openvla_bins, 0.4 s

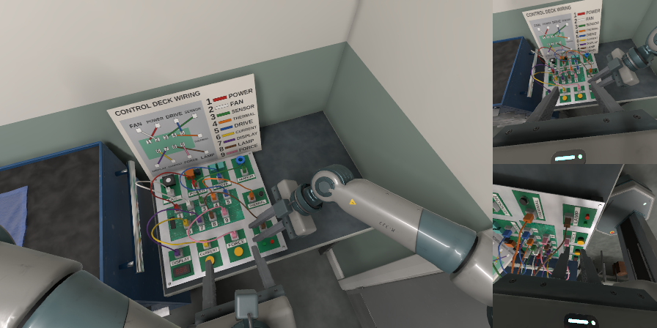R 27 180 676, -58 55 60, 28 83 -48, 26. L -25 186 483, -17 -24 96, 96 -27 10, 80. Base. Camera 805, -5 -49 -87

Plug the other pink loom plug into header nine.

163 114 66 128 130 129 139 128 128 128 128 128 128 159 128 128 128
